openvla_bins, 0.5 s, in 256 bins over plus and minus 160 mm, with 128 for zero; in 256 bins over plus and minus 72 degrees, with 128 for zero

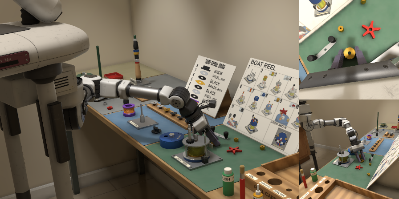R 251 157 1788, 63 73 25, 2 31 -95, 35. Camera 744, -8 -95 -31

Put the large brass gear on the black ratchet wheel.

126 103 120 128 128 128 1
